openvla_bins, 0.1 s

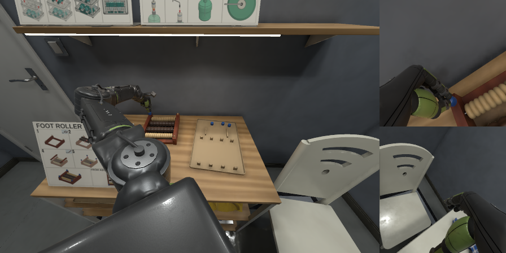R 471 195 112, 0 74 67, 88 -31 35, 96, tips 15 -12 123, 21 106 124, 4 106 125, -13 107 122, -28 104 102. L -285 -114 882, 0 74 68, -2 68 -74, 0, tips 15 -39 124, 24 -51 126, 6 -51 126, -10 -40 66, -21 -39 60. Base. Head 62 42. Camera 601, 0 -74 -67

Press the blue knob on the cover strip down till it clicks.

128 128 128 128 128 128 255 128 128 128 128 128 128 128 128 128 128 128 128 128 128 128 128 129 129 128 128 128 0 128 130 127 128 128 128 128 128 128 128 128 128 128 128 128 128 128 128 128 128
